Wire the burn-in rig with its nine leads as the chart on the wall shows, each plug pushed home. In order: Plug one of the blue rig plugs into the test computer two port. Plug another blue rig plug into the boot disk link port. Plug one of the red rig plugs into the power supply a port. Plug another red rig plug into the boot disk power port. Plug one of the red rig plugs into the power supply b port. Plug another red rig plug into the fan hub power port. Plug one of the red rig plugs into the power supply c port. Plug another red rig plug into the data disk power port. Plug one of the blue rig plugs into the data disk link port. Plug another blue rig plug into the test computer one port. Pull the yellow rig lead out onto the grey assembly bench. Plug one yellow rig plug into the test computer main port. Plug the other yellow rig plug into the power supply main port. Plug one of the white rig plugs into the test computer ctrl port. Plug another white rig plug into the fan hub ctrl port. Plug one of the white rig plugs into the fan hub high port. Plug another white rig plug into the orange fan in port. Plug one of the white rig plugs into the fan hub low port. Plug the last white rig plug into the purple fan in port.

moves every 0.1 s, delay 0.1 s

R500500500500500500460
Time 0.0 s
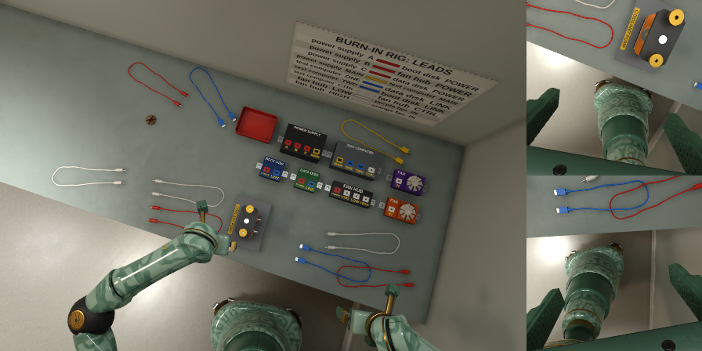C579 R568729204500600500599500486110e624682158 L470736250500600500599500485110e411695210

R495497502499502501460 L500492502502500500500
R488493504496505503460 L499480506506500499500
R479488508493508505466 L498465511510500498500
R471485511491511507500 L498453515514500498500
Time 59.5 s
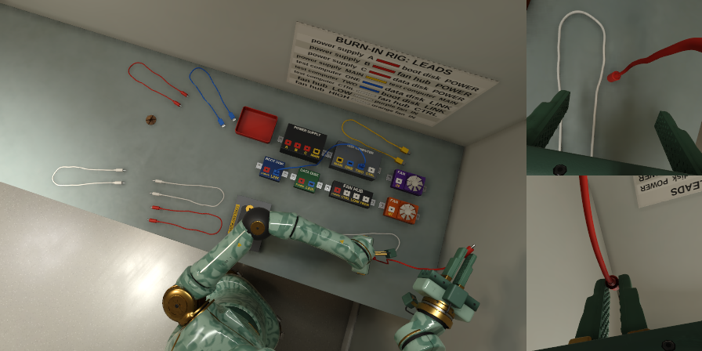C579 R613683245558509581419500558011e583704132 L593792238540591491479500402090e502739262

hold
hold
hold
hold
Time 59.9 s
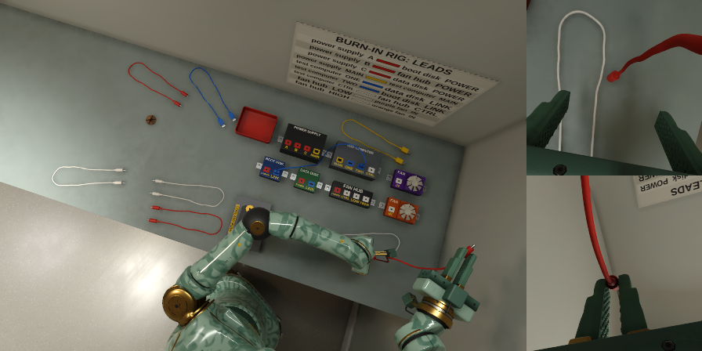C579 R613683245558509581419500558011e583704132 L593792238540591491479500402090e502739262

hold
hold
L498506501502500498460
L497514501504500495460
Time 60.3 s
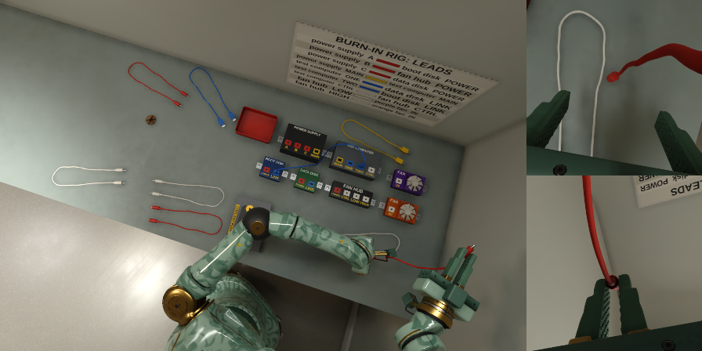C579 R613683245558509581419500558011e583704132 L593792238540591491479500402090e502739262

L500521501506500492460
L504524500507501491500
L511523498506501492500
L516520496504501494500e511510493
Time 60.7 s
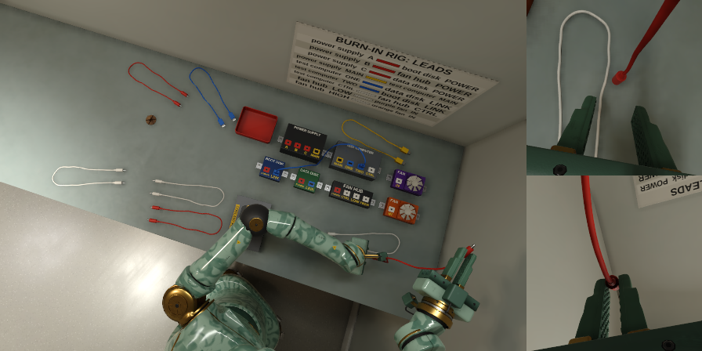C579 R613683245558509581419500558011e583704132 L595802239551586500479512403039e501743264

L518515496502500497500
L516509496
L513504497
L508502497
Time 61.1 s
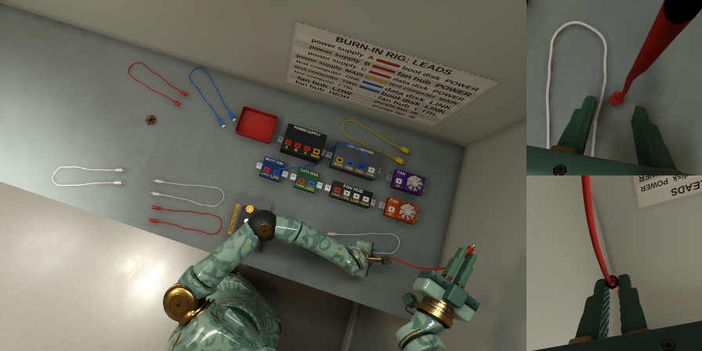C579 R613683245558509581419500558011e583704133 L601807238553585501479514403039e505745261

L504500498
hold
hold
hold
L500501501499500497500
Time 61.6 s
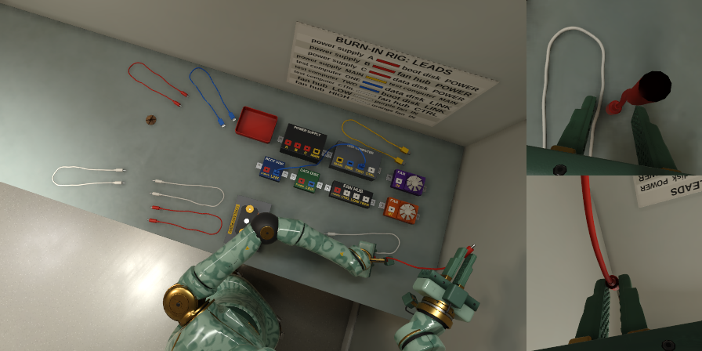C579 R613683245558509581419500558011e583704133 L603807237553585501479514403039e507747259

L500502501499501495461
L499502501
hold
hold
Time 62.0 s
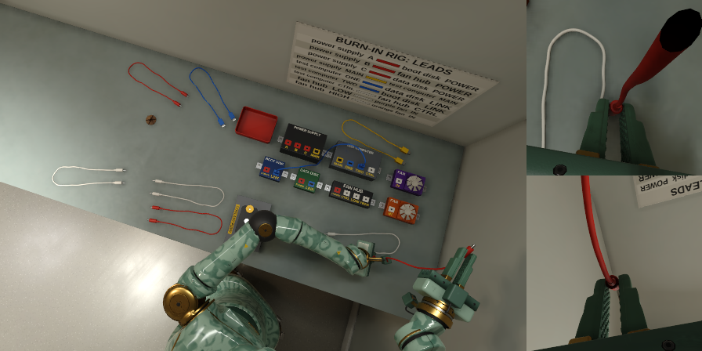C579 R613683246558509581419500558011e583704133 L603808238556583500479514403012e505748261

hold
hold
hold
hold
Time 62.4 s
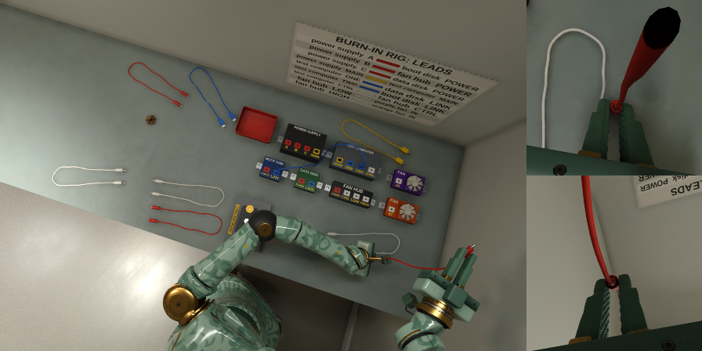C579 R613683245558509581419500558011e583704133 L603808238556583500479514403012e505748261

hold
L499488499
L499474500499499500500
L496459503499497500500
